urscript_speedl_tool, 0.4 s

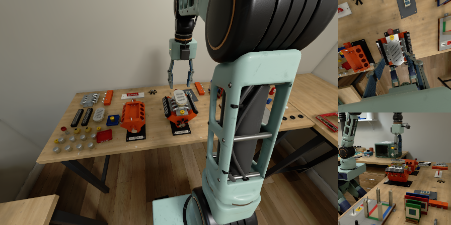R 51 328 519, 0 100 -1, 99 0 15, 70. Base. Camera 1391, 0 71 70, 100 0 0

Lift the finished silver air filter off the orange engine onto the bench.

speedl(in_tool([-0.007, 0.011, 0.087, 0.00, 0.00, 0.00]), a=5)
rq_move(125)
set_base([0.000, 0.000, 0.000])
